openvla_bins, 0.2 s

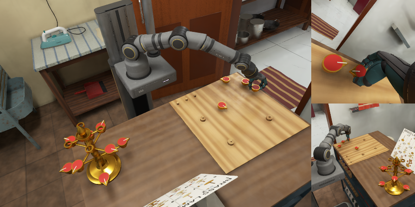R 533 -87 1104, 12 69 71, 99 -12 -4, 36, tips 13 14 104, 18 62 105, 3 62 105. Base. Camera 830, -12 -69 -71

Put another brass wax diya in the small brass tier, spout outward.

112 130 111 128 128 128 66 128 128 128 128 128 128 128 128 128 128 128 128
